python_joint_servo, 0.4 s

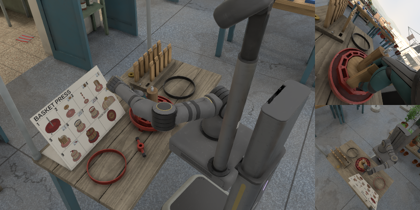R joints -76 81 -80 89 44 85 100, 446 108 130, 1 -1 -100, -28 -96 1, 25, tips 12 21 104, 18 59 106, 3 58 105. Torso joints 589. Base. Camera -308 763 1108, 49 -52 -70, -73 -69 0
arm.servo_j([-1.330, 1.418, -1.398, 1.562, 0.762, 1.478, 1.746])
arm.gripper.move(0.025)
arm.move_thumb(0.012, 0.021, 0.104)
arm.move_index(0.018, 0.059, 0.106)
arm.move_middle(0.003, 0.058, 0.105)
torso.move(0.589)
base.move(0.000, 0.000, 0.000)

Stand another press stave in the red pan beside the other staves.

arm.servo_j([-1.334, 1.339, -1.477, 1.546, 0.692, 1.558, 1.702])
arm.gripper.move(0.028)
arm.move_thumb(0.012, 0.019, 0.104)
arm.move_middle(0.003, 0.059, 0.105)
